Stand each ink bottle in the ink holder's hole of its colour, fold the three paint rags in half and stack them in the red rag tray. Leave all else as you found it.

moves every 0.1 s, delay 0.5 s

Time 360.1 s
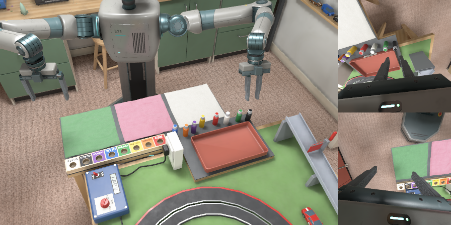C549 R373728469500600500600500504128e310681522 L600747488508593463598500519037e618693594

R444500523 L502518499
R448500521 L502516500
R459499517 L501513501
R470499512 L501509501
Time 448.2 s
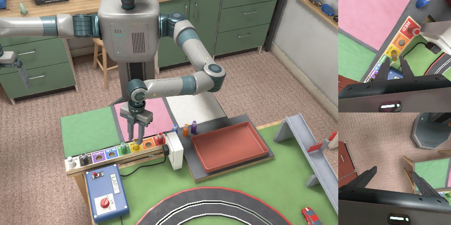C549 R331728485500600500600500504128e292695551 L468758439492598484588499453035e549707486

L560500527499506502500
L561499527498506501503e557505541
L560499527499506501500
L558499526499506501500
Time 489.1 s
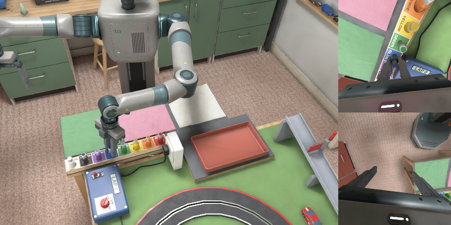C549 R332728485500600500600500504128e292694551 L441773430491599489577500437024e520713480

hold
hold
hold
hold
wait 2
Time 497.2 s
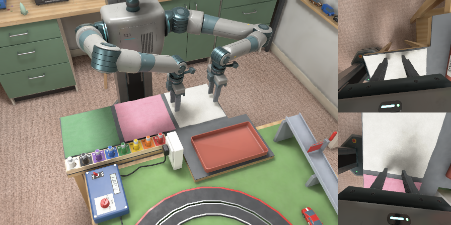C549 R511779504499600500533501406052e444674468 L561779521500600501533501406051e621721580

hold
R499499501 L499499500
R499500501 L499500500
R499501501 L499501500
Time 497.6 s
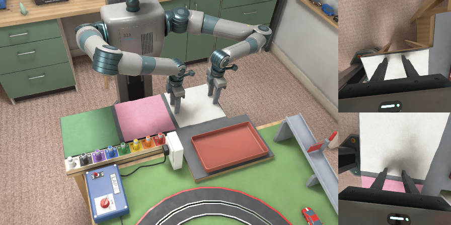C549 R511781504499600500533500406052e445675468 L561781521500600500533501406051e621722580

R499502501 L498502501
R499502501 L498503501
R499502501 L499503501
R499502501 L499503500
R499503500 L499502500
R499503500 L499502500
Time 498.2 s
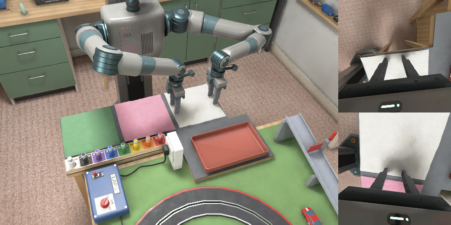C549 R511781504500600500533500406052e445675467 L561781521500600500533500406051e621722580

R499503500
R499503500500501499497
hold
hold
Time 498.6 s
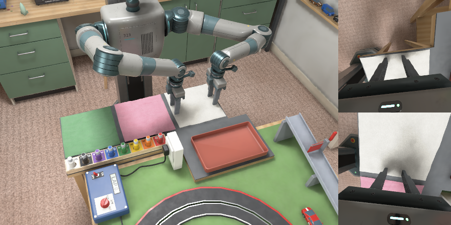C549 R511782504500600500533500406052e445676467 L561782521500600500533500406051e621723580

R499503500500500500500
hold
hold
hold
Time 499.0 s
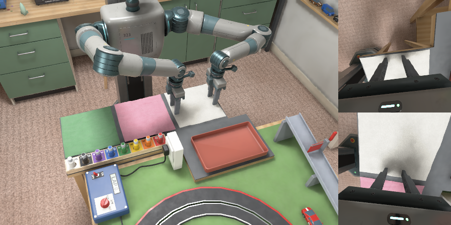C549 R511783504500600500533500406050e445676467 L561782521500600500533500406051e621723580

L499502501500500500500
hold
hold
hold
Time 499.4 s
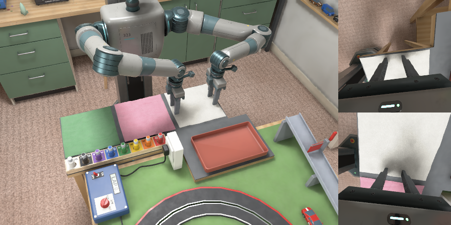C549 R511783504500600500533500406050e445676467 L561782521500600500533500406051e621723580

R499502500500500500494 L499502500500500500493
hold
hold
hold
R498501500500500500492 L499501501501500500492
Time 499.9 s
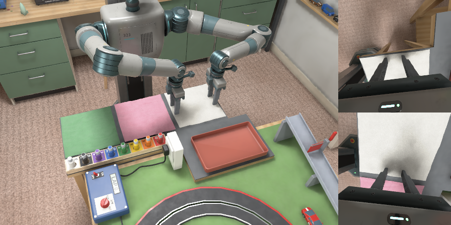C549 R511783504500600500533500406050e445676467 L561782521500600500533500406051e621723581

hold
R498502501 L499502501
hold
R498502501500500500493 L499502501500500500494
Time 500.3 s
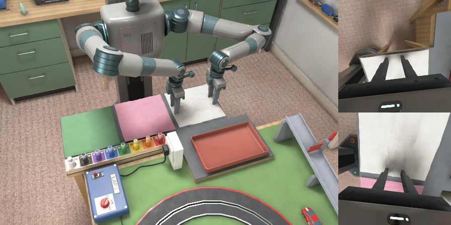C549 R511783504500600500533500406045e445676467 L561782521500600500533499406045e621723580

hold
R499502500
hold
R499501500500500500493 L499501501500500501492
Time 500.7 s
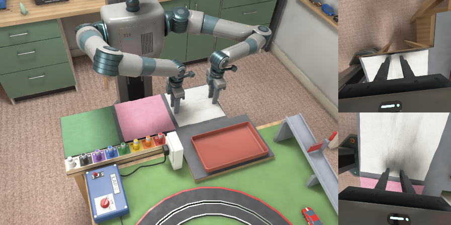C549 R511783504500600500533500406037e445676467 L561782521501600500533500406037e621723580

hold
R499502500 L499502501
hold
R498502500500500500493 L499502501501500500494
hold
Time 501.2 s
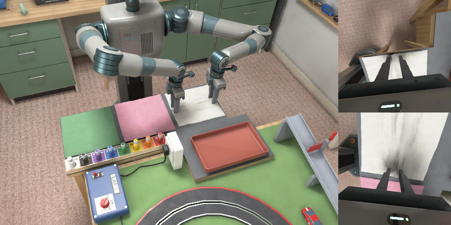C549 R511783504500600500533500406025e445676467 L561782521501600500533499406025e621723580

hold
hold
R498501501500500500493 L499502502500500500492
hold
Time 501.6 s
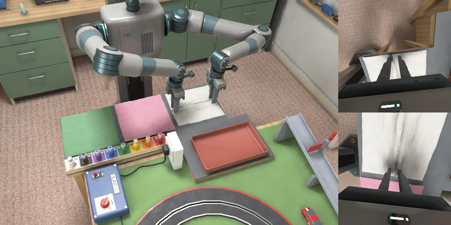C549 R511783504500600500533500406025e445676467 L561782521500600499533499406025e621723581

R499502501 L499501501
hold
R499502500500500500495 L499502501500500500495
hold
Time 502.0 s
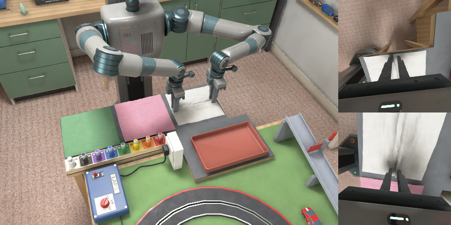C549 R511783504500600500533500406013e445676467 L561782521500600500533500406013e621723580

R498501501
R498502501
L499501500
hold
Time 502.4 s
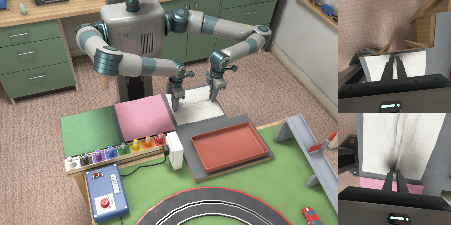C549 R511783504500600500533500406007e445676467 L561782521500600500533500406007e621723581

hold
L499502500
hold
hold
hold
L500501500
hold
hold
L499502500
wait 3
L499501500
hold
hold
L499502500
hold
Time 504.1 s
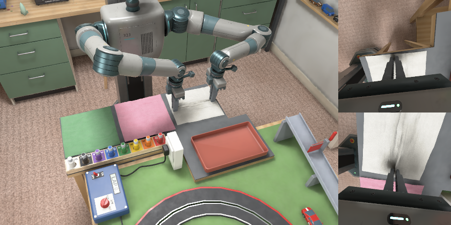C549 R511783504500600500533500406007e445676467 L561782521500600500533500406007e621723581

R498501501
hold
R498502501 L499501500
hold
hold
L500502500
hold
hold
hold
L499501500
hold
L499502500
hold
hold
L499501500
hold
hold
L499502500
hold
hold
hold
L500501500
hold
hold
L499502500
hold
hold
hold
L499501500
hold
hold
L499502500
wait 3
R498501501 L500500500
R498499501 L500498500
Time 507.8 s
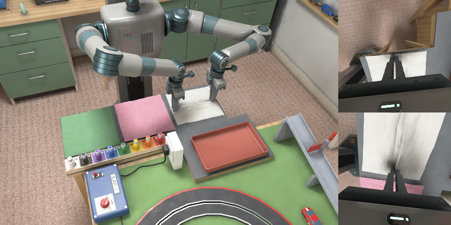C549 R511783504500600500533500406007e445676467 L561782521500600500533500406007e621723581

R498494501 L499494500
R498489501 L499489500500500500495
R498483501500500500495 L499483500
R498478501 L499478500
R498475501 L499474500
R498472501 L499472500
R499471501 L499471500
R499471501 L498471500
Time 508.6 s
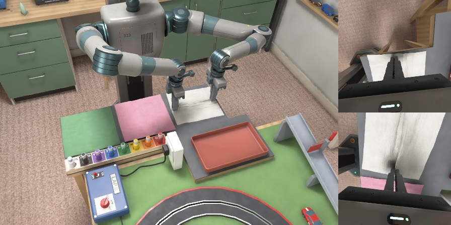C549 R511780504500600500533500406002e444674468 L561780521500600500533500406002e621722580

R499471500 L498471501
R499471500 L499470500
R499471500e493485505 L500470499
R500470499e494485505 L501470499
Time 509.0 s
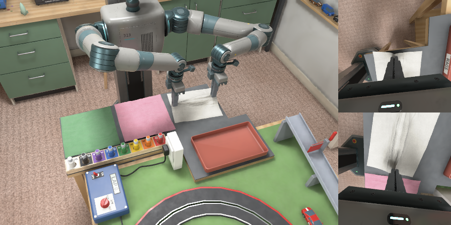C549 R511772504500600500533500406002e442669468 L561771521500600500533500406002e621718579

R501470498e494486505 L501471498
R502471496e495489504 L502471497
R503472495e496491504 L503471495e499482496
R504472494e497492504 L504472494e499477497
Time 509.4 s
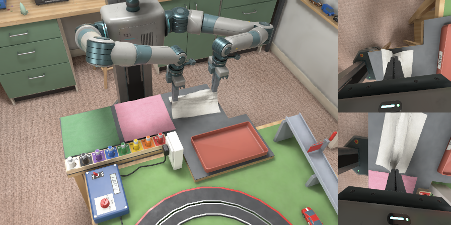C549 R511762504500600500533500406002e439665470 L561762521500600500533500406002e621714578

R504474494e498493504 L504473494e499477498
R504476493e498493503 L504476494e498480498
R504479494e499495503 L504479494e498483499
R503483495e500496502 L503483495e498485499
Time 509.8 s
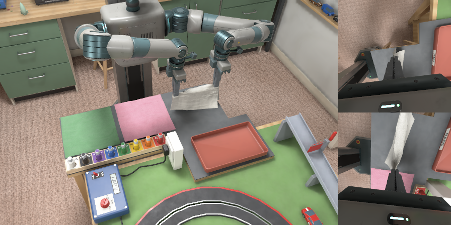C549 R512753503500600500533500406002e437660471 L562753520500600500533500406002e620709576

R502488497 L502488497e499490500
R501492498 L501491498
hold
hold
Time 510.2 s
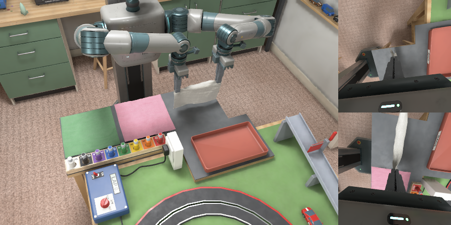C549 R513745501500600500533500406002e436657473 L564745518500600500533500406002e620702576

hold
hold
hold
hold
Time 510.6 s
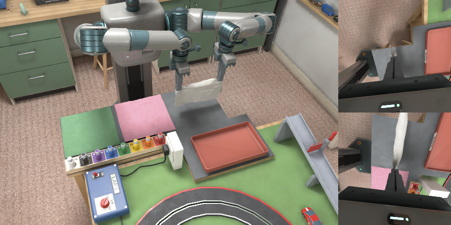C549 R514742499500600500533500406002e435656473 L565741517500600500533500406002e620699576

hold
hold
hold
hold
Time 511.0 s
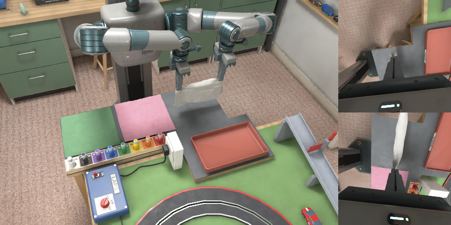C549 R514742499500600500533500406002e435656473 L565741516500600500533500406002e620699576

hold
R500498499 L500499499
R502498496 L501499496
R505498491499500500500 L505498491499500499500
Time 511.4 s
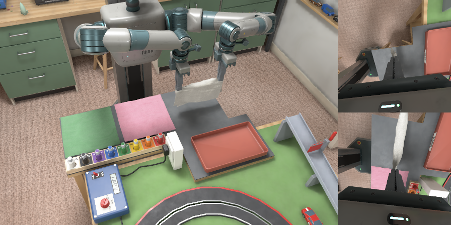C549 R514742499500600500533500406002e435656473 L565741516500600500533500406002e620699576

R508498486498500499500 L508498486498500499500
R512498479497500499500 L512497479497500499500
R515497474496500498500 L515497474496501499500
R518496468495500498500 L518496468495500498500
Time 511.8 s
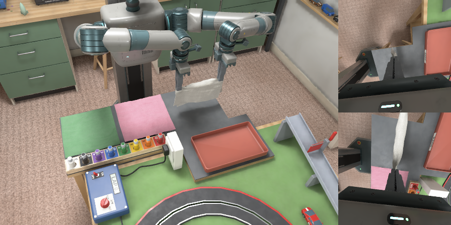C549 R515741499500600500533500406002e436656473 L565741516500600500533500406002e620699575

R520496465495500498500 L521496465495500498500
R521496463495500498500 L521496464494500497500
R522496463495500498500 L522496463494500498500
R523495462494500498500e516506504 L522496463494500497500e497499489
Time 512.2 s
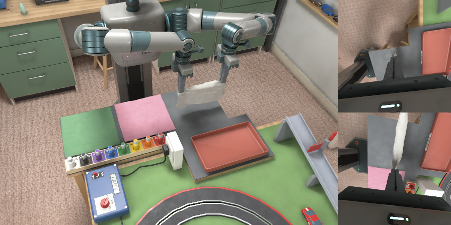C549 R519741493500600498533498406002e437657473 L569741510500600498533498406002e619700574

R522495463494500498500e516506504 L522496463495500498500e496498488
R522496462494500498500e517507504 L522496463495500497500
R521496462494500498500 L521495463494500498500
R520497461494500497500 L520496462494500497500
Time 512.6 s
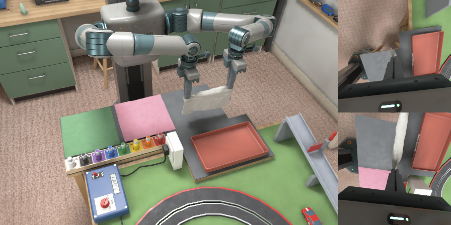C549 R526740481502600493533493406002e441660473 L576740498502600492533492406002e618700570

R518497461494500497500 L519497461494500497500
R516498460494500497500 L517498460494500497500
R515498459494500498500 L515499459493500498500
R514500459493500498500 L514499459493500498500
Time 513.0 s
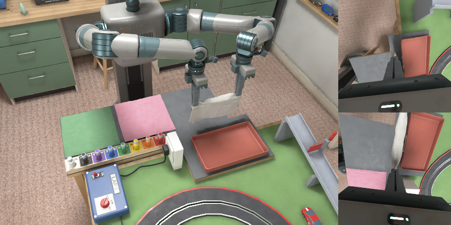C549 R534739469504599487533487406002e446662474 L584739486504599487532487406002e617700566

R514500459493500498500 L514500458493500498500
R513499458493500497500 L514499459494500497500
R513499459494500497500 L513499458494500497500e489500478
R512500459494500498500 L512500460494500497500e489498479
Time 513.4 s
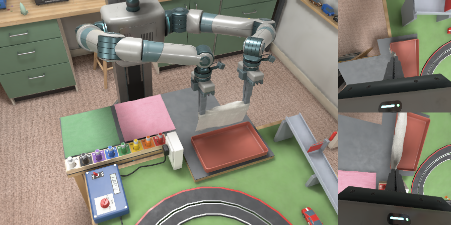C549 R540738455507598481532480407002e450665475 L590738473507598481532480407002e615700560

R512501461494500498500 L511501461493500497500e490501481
R511502465494500498500 L511501465493500498500
R509503469494500498500 L510503469494500498500
R508504474495500498500 L509504474495500498500
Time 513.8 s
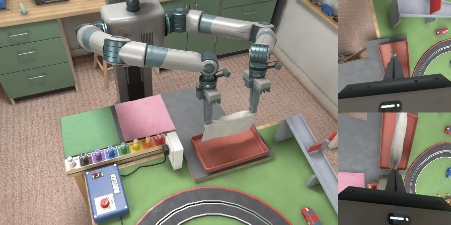C549 R545739442509596475532473409002e455670475 L595739459509596475531474409002e612701553

R506505478496500498500 L506505478
R504505482497500499500 L505505483497500499500
R503504487497500499500 L503504486497500499500
R502504491 L502503491
